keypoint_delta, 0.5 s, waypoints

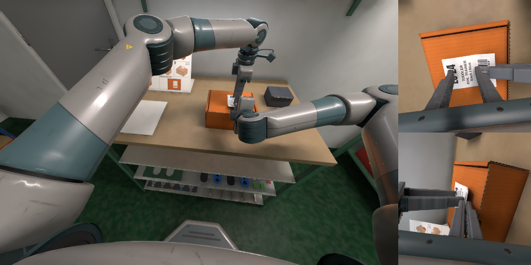R 169 373 479, 11 42 90, -5 91 -42, 3. L 177 373 544, 0 100 4, -12 4 -99, 47. Base. Head 6 49. Camera 497, 0 75 66, 100 0 0

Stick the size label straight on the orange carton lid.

R498489491500504499499516490 L499508499502499505501499496 B500500500
